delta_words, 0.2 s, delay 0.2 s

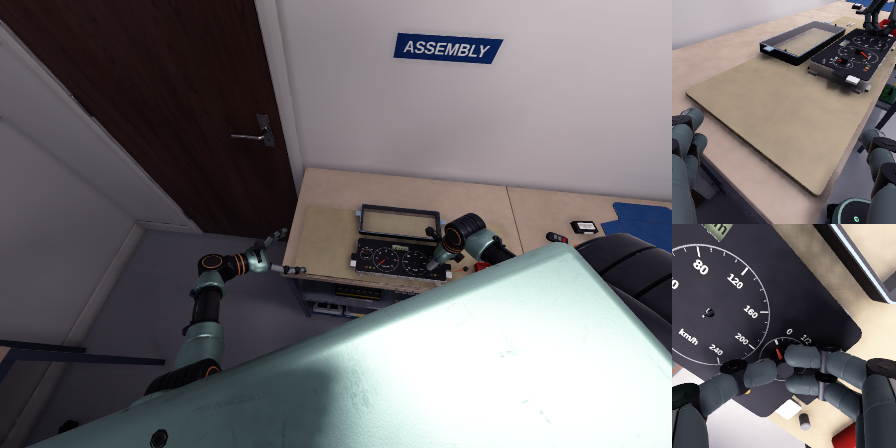R 326 787 310, 4 100 4, 76 -5 65, 5, tips 0 -14 129, 12 9 129, -12 8 130. L -142 750 335, 79 42 44, 49 0 -87, 126, tips 0 75 145, 12 -74 147, -12 -74 147. Base. Head -20 60. Camera 828, 0 87 50, 100 0 0

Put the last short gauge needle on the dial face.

R down 1 tipaway 0 open 1t500499500i500501500m500501500 L right 0 tipaway 0t500500500 B500500500 E500500
